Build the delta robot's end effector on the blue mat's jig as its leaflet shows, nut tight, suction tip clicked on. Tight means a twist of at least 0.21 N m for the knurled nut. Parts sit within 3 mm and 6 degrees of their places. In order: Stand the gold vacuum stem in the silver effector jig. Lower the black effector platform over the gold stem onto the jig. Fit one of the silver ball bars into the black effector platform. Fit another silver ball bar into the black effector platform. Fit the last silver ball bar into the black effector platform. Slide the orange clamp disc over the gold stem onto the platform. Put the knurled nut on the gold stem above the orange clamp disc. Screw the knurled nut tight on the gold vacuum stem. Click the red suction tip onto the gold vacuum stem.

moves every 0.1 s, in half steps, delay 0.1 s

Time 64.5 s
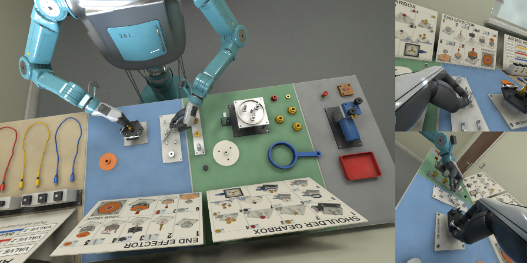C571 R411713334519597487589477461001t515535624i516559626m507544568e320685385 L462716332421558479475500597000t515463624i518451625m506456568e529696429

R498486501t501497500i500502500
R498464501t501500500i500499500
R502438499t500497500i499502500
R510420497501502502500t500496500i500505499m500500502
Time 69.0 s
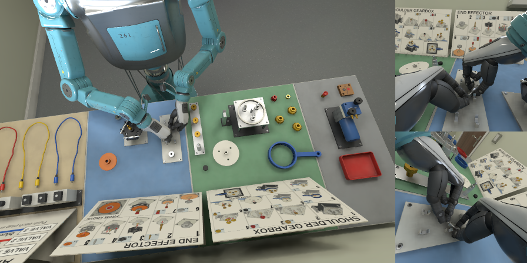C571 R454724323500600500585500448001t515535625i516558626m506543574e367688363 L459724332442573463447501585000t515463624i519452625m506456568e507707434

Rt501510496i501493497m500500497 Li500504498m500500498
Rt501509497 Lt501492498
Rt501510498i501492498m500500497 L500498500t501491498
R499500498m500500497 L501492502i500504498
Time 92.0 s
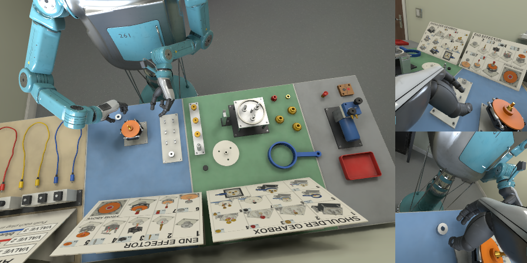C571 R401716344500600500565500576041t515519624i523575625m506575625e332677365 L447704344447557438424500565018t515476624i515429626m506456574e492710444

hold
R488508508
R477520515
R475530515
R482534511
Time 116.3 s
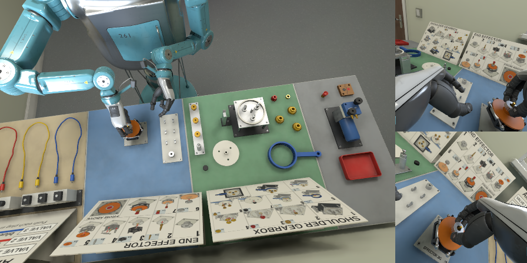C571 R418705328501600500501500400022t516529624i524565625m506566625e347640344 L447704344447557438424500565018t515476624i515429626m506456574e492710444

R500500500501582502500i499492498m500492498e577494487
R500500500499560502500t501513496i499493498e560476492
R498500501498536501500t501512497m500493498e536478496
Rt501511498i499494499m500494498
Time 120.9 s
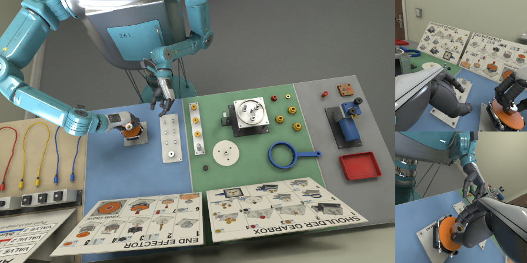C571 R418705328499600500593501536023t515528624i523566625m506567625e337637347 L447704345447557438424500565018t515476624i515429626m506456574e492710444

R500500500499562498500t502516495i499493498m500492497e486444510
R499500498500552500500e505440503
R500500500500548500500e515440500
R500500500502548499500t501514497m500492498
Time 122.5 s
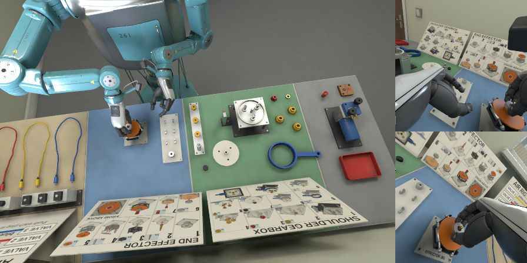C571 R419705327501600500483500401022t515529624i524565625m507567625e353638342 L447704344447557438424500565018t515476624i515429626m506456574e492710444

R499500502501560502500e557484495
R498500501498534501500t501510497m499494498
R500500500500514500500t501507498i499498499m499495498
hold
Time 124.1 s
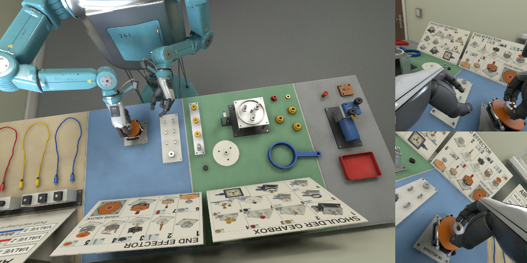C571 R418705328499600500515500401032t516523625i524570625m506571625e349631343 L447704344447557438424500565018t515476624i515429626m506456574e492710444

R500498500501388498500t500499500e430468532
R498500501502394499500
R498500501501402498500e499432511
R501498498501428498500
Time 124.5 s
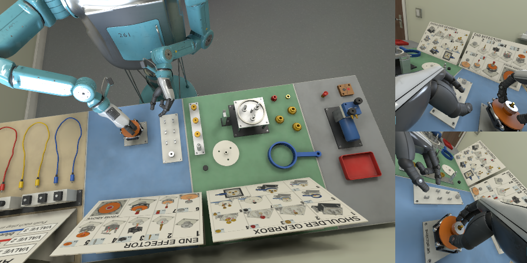C571 R418706328498600500581501441034t515522625i524571625m506571625e335624348 L447704345447557438424500565018t515476624i515429626m506456574e492709444

R503496495501458498500
R501496498500474500500e539452499
R498500501500476500500e533466499
R499500498500478500500
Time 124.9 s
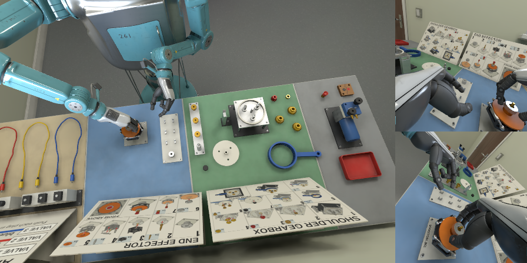C571 R418705328500600500595500469034t515522625i524571625m506571625e342611349 L447704344447557438424500565018t515476624i515429626m506456574e492710444

R501502498500478500500
R502500499500476500500
R498500499500474500500
R498500501500474500500i500501500e469560500
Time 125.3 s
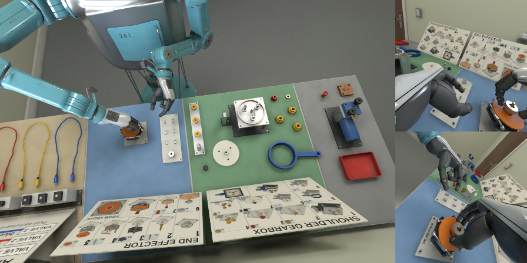C571 R418705328500600500599500485034t515522625i524571625m506571625e340615348 L447704344447557438424500565018t515476624i515429626m506456574e492710444

R500500500500460500500e475580499
R499500498500436500500e490596494
R498502499500414500500
R500500500500400500500
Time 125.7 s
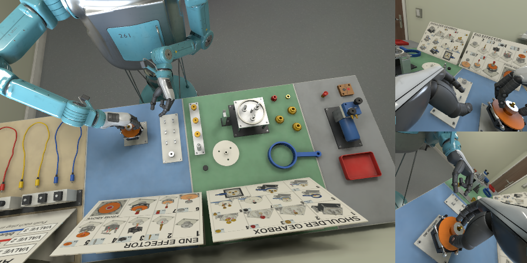C571 R418705327499600500598501521034t515522625i524572625m506571625e334631348 L447704344447558438424500565018t515476624i515429626m506456574e492710444

R502498501500392500500
R502500499500394500500e590518473
R502500499500404500500t500504500i500498500m500497500
R502500499501426502500t500506500i500496500m500495500
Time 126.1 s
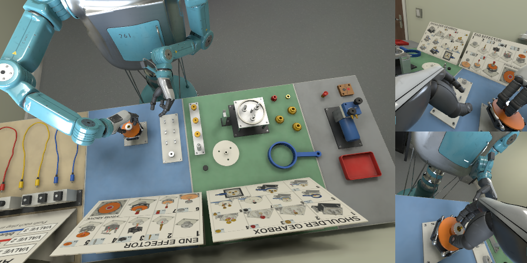C571 R418705327501600500557500582034t515522625i524572625m506571625e348640343 L447704344447557438424500565018t515476624i515429626m506456574e492710444

R500502500499448502500
R500502500498470501500t499500500i500496500m500496500
R500500500t499499500i500496500
R500500500499512502500t500504499i499500500
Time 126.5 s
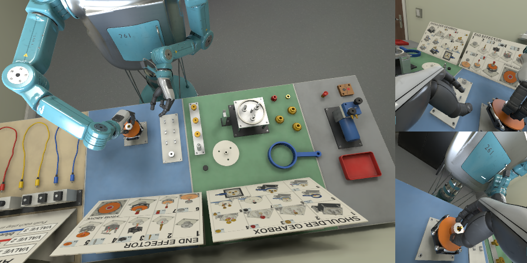C571 R418705328501600500527499596026t516525625i524567625m506566625e359641341 L447704344447557438424500565018t515476624i515429626m506456574e492710444

R499500498499538502500t501513497i500498499m500497498e468490505
R499500498500566500500t501518496i499496499m500495498
R498500501500586500500t501513497i500496499
R499500502500596500500t502513497i499495499m500493498e413486522
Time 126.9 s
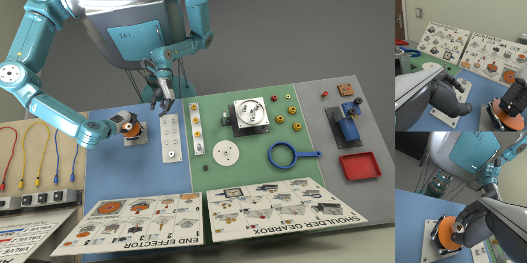C571 R418705327500600500558500582022t515529624i524567625m506566625e353640342 L447704344447557438424500565018t515476624i515429626m506456574e492710444

R500500500500598500500t502514496i499494498m500492497
R500500500499600498500e430466526
R501500502499596498500i499493499
R501498502499580498500i499494499e469442517
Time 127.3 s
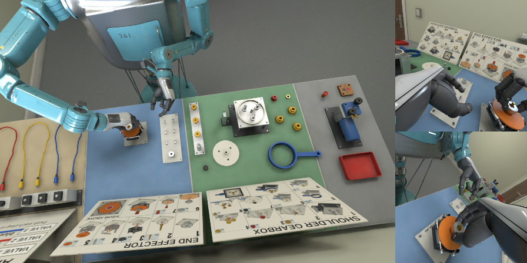C571 R418706327499600500597501524022t515529624i524566624m506566625e337636347 L447704344447557438424500565018t515476624i515429626m506456574e492710444

R501500502499564498500
R500500500500556500500e501456504
R499500502502554499500t503513497i499495499m500493498e495480505
R501500502502554499500t503512497 Le498500499
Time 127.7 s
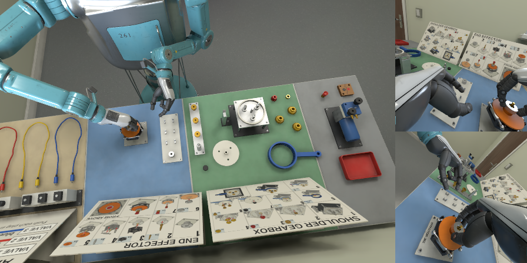C571 R418706327499600500598501478022t515529624i524566625m506566625e333625349 L447704345447557438424500565018t515476624i515429626m506456574e492710444

R501500502500556500500
R500500500500558500500t502510497i499496498m500494498
R500500500500572500500t502509498i500496499
R500500500500590500500m499495498e523538485
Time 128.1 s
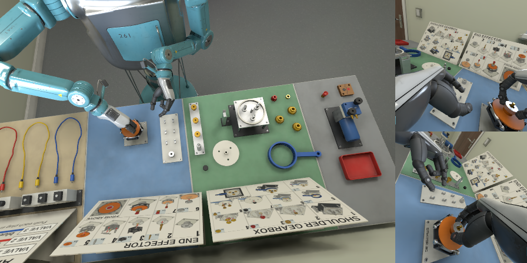C571 R418705328500600500581500442022t516529624i523567625m507566625e331629350 L447704344447557438424500565018t515476624i515429626m506456574e492710444

R502500499498600501500t502511497m499494498
R501500498498600501500i499495499
R499500498500600500500e579526472
R500500500500600500500t502510497
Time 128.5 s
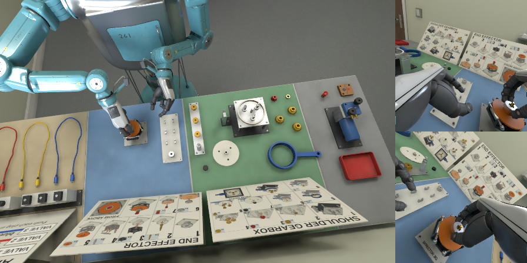C571 R418706328501600500525500403022t516529624i524566625m506566625e339637346 L447704344447557438424500565018t515476624i515429626m506456574e492710444

R500500500501600502500
R500500500501598502500e589518484
R500500500501580504500t502512497e578490489
R500498500501556504500t502513497i499495499e558474492
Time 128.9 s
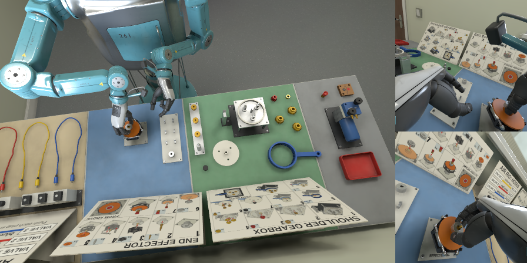C571 R419706328501600500458500409022t516528624i524566625m506565625e356641342 L447704344447558438424500565018t515476624i515429626m506456574e492710444

R498498501501532502500m500494498
Rt502511498m500495499
Rt501508498i499496499m500496499
Ri499497499
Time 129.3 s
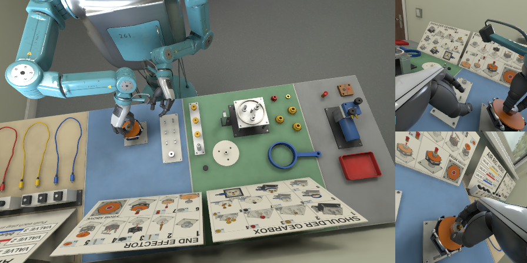C571 R418705328500600500441500419022t516528625i524566625m506565625e364639341 L447704344447557438424500565018t515476624i515429626m506456574e492710444

R500500500t501507498
R500500500500498500500t500504499i500498499m500498499
R500500500500494500500t500501500i500499500m500499500
R500500500500486500500t500499500i500501500m500501500
R500500500500472500500t500499500i500502500m500502500e482484501
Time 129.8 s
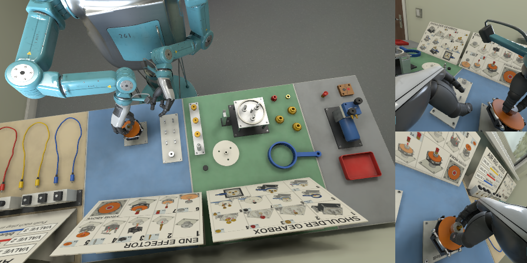C571 R418706328500600500442500418024t516527625i523567625m506566625e364638341 L447704344447557438424500565018t515476624i515429626m506456574e492710444

R500500500500452500500t500498500i500503500m500503500
R500500500500428500500t500498500i500503500m500503500
R498500501500408500500t500495500i500504500m500505500e425472513
R498498501500396500500t499496500i500502500
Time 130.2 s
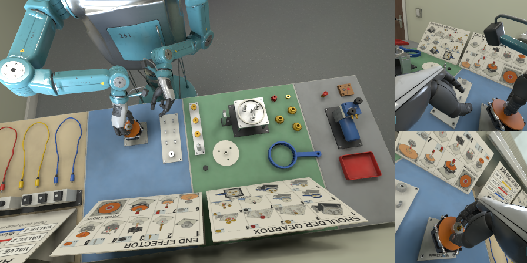C571 R419706328500600500472500404029t516525625i523570625m506568626e357635341 L447704344447557438424500565018t515476624i515429626m506456574e492710444

R498498501500390500500m501502500e406470528
R498500501500388500500t499499500
R500500500502390499500e431464529
R500502500502398499500
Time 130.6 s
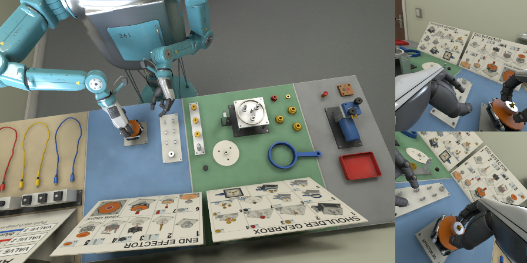C571 R418706328499600500548500412035t515522625i523572625m506572626e339629346 L447704344447557438424500565018t515476624i515429626m506456574e492710444

R500500500501408498500e501438510
R501498498501434498500
R501496498499458498500
R500500500502472499500e537452498
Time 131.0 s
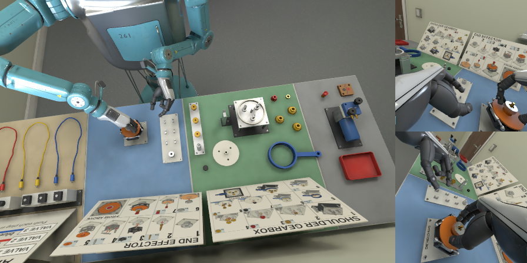C571 R418706328499600500591500458035t515521625i523572625m507572626e337618349 L447704344447557438424500565018t515476624i515429626m506456574e492710444

R499500498502474499500e539462498
R501498496498476501500
R501500498498474501500
R499500498500474500500
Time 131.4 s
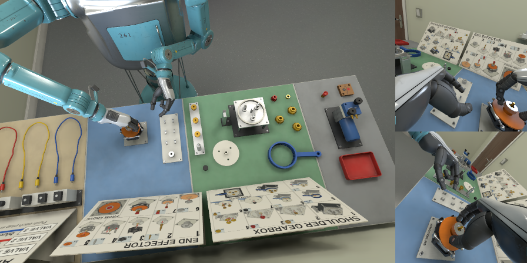C571 R419706328500600500597500477035t515521625i523572625m507572626e343611349 L447704345447557438424500565018t515476624i515429626m506456574e492710444

R498500501502474499500
R500500500500460500500e471578500
R500500500500434500500e484600496
R496502499500416500500
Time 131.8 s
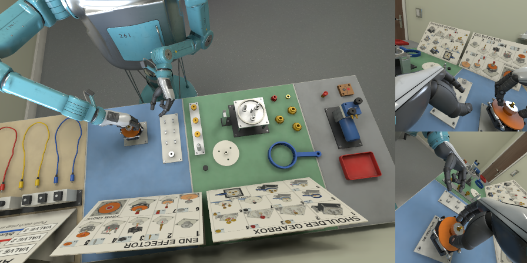C571 R419705328500600500600500499035t515521625i523572625m507572626e335625348 L447704345447557438424500565018t515476624i515429626m506456574e492710444

R498500499500402500500
R502500501500392500500
R504500501500394500500
R502500499500402500500t500504500i500498501m500497500e593508476
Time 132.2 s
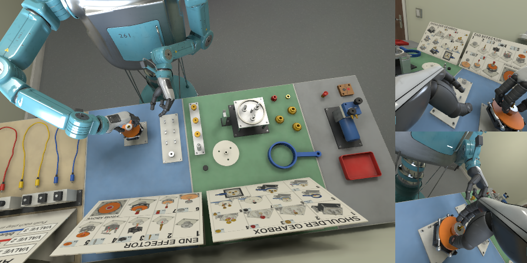C571 R418705328500600500579500562035t515521625i523572625m507572626e343639345 L447704344447557438424500565018t515476624i515429626m506456574e492710444

R500500500498424501500t500506500i500496501m500494500
R500500500499446502500t500506500i500496500
R499500498499468502500t500502499i500498499m500499499
R501500498499486502500t500505498i500498499m500499499
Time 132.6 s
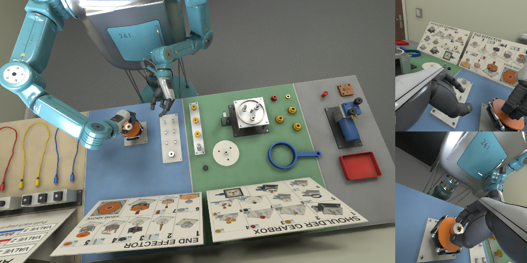C571 R418705328501600501533499594027t515525625i523569626m507567626e358641341 L447704344447557438424500565018t515476624i515429626m506456574e492710444

R500500500498510501500t500511497i500496499m499496498
R500500500498534501500t501517495i499493498m499493497
R498500501500562500500t501515496e441494510
R500500500500584500500t501512497i499494499m500493498
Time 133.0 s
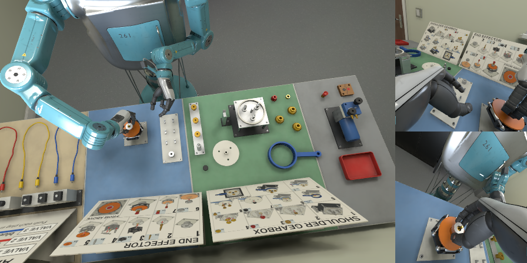C571 R418705327500600500538500593023t515528624i524566625m506567625e356641342 L447704344447557438424500565018t515476624i515429626m506456574e492710444

R500500500500596500500t501510498i500496500m500494499e415484522
R500500500500600500500t501512497i500495499m500494498
R500500500499600498500t502514496i499494498m500493497
R500500500499596498500t502515496e444458524
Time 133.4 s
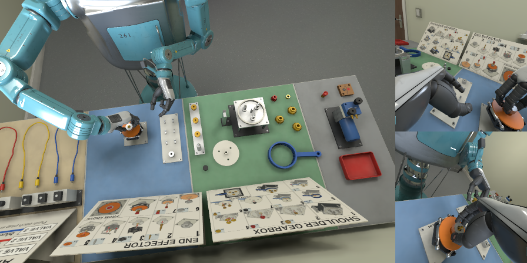C571 R418706328499600500586501551023t515528624i524566625m506567625e340638346 L447704345447557438424500565018t515476624i515429626m506456574e492710444

R500500500499580498500m500493498e473444514
R500500500499564498500
R499500498502556499500
R500500500502554499500e501472504
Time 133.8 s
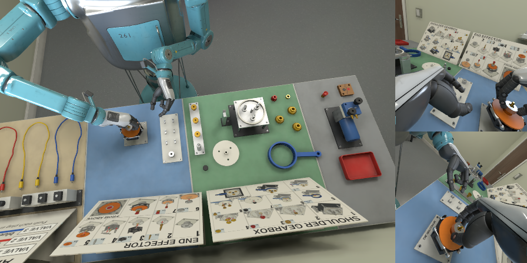C571 R418706328499600499600500494022t515529624i523566625m507567625e333628349 L447704345447557438424500565018t515476624i515429626m506456574e492710444

R500500500500554500500t501513497
R500500500500556500500t501509497i500496499m500495498
R499502498500556500500
R499502498500568500500t502510497m499494498
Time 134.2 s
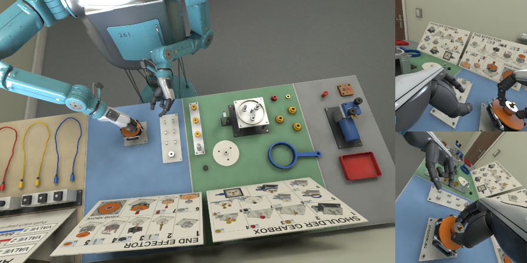C571 R418706328499600500590501457023t515529624i523566625m507567625e332626350 L447704345447557438424500565018t515476624i515429626m506456574e492709444

R499500498500586500500t502512497i499495499m499493498
R499500498499598498500t502514497i499494499m499492498e540534479
R500500500498600499500t501514496
R500500500498600501500t501515496i499492498
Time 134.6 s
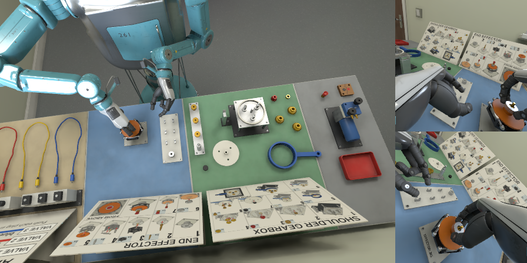C571 R418706328500600501552500415023t516529624i524566625m506567625e335635348 L447704345447557438424500565018t515476624i515429626m506456574e492709444

R499500498501600502500m500492497e588526473
R499500498501598502500
R500500500500596500500e587520484
R498500501500582500500e572498488
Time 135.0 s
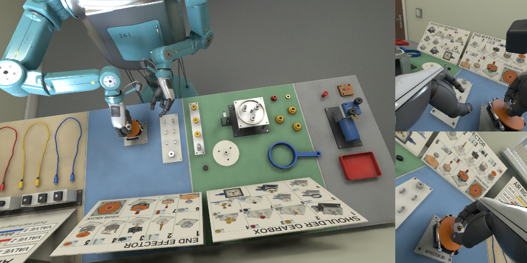C571 R419706328500600500484500401022t516529624i524565625m506566625e352641342 L447704344447557438424500565018t515476624i515429626m506456574e492709444

R498500501501560502500e558478492
R498500501499534502500t501514496i498494498e536478496
R498500501498514501500t501509498i499496499m500495499
R500500500500504500500
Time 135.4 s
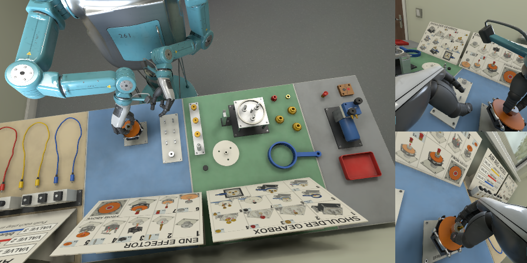C571 R419706328500600500442500419022t516529624i524565625m506566625e364639341 L447704344447557438424500565018t515476624i515429626m506456574e492710444

Rt501510497
hold
R498500501500498500500t500507499i499497500m500496499
R498500501500494500500t500501500i500499500m500499500
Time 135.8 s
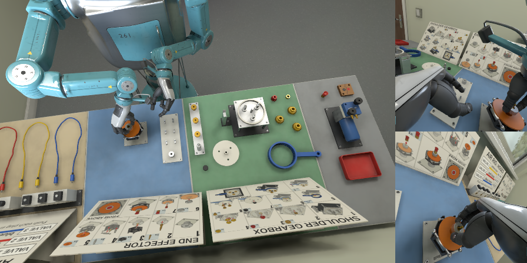C571 R419706328500600500441500420023t516528624i524566625m507567625e364638341 L447704344447557438424500565018t515476624i515429626m506456574e492710444

R500500500500488500500t500499500i500501500m500501500
R500500500500474500500t500499500m500502500
R498500501500456500500t500498500i500502500m500502500
R498500501500432500500t500498500i500503500m500503500e450476506
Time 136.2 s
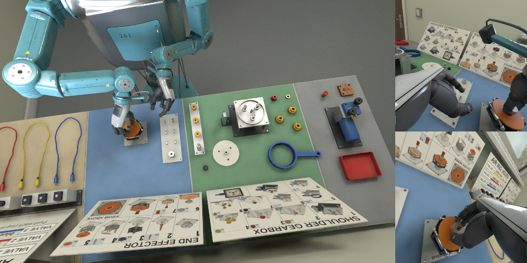C571 R418706328500600500452500412027t516526624i524567625m507568625e362638341 L447704344447557438424500565018t515476624i515429626m506456574e492710444

R500500500500412500500t500497500i500504500m500503500
R500500500500398500500t500497500i500502500e412468518
R500500500502390499500t499498500i500501500
R500500500502386499500i500501500e409470531
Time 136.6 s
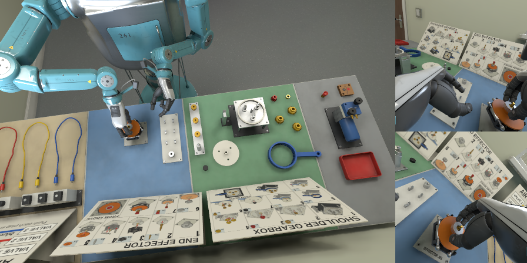C571 R418706328499600500516500401033t516523624i524571625m507571625e349632343 L447704344447557438424500565018t515476624i515429626m506456574e492710444

R498500501501388498500t499499500
R500498500501396498500e459456524
R500498500502404499500
R501498498499426498500
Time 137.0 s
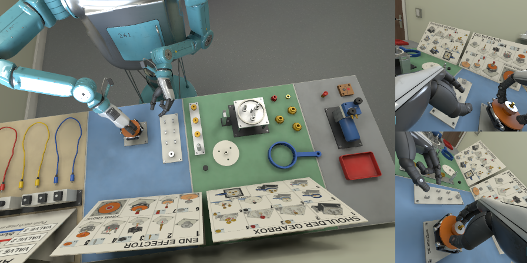C571 R418706328499600500581501441034t515522624i524572625m507571625e335625349 L447704344447557438424500565018t515476624i515429626m506456574e492709444

R501498496501452498500
R499498496502468499500e537452498
R501498496500472500500
R501500498498472499500
